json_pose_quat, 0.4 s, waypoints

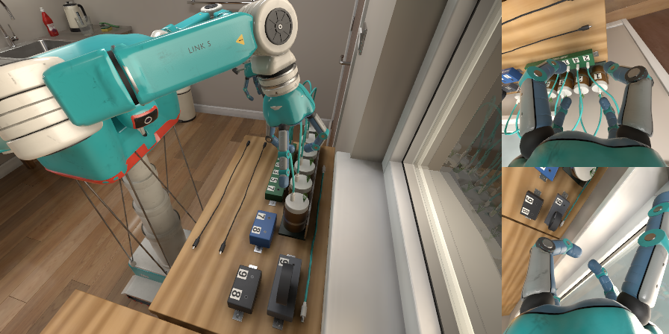R 601 -164 388, 32 2 -95, 94 -13 31, 18, tips 0 -16 111, 96 0 109, 0 15 111, -93 0 111. L 390 354 248, 33 -9 -94, -46 85 -24, 72, tips 0 43 123, 43 0 123, 0 -43 123, -43 0 123. Base. Camera 628 -539 672, -24 72 -66, 96 29 -4
{"right": {"position": [0.601, -0.164, 0.388], "rotation": [0.098, 0.740, 0.653, 0.127], "gripper": 0.018, "thumb": [0.000, -0.016, 0.111], "index": [0.096, 0.000, 0.109], "middle": [0.000, 0.015, 0.111], "ring": [-0.093, 0.000, 0.111]}, "left": {"position": [0.390, 0.354, 0.248], "rotation": [0.149, -0.257, 0.951, -0.087], "gripper": 0.072, "thumb": [0.000, 0.043, 0.123], "index": [0.043, 0.000, 0.123], "middle": [0.000, -0.043, 0.123], "ring": [-0.043, 0.000, 0.123]}, "base": [0.000, 0.000, 0.000]}

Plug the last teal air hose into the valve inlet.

{"right": {"position": [0.602, -0.165, 0.287], "rotation": [0.094, 0.741, 0.653, 0.125], "ring": [-0.096, 0.000, 0.108]}, "left": {"position": [0.391, 0.354, 0.148], "rotation": [0.147, -0.258, 0.951, -0.086], "thumb": [0.000, 0.042, 0.123]}}
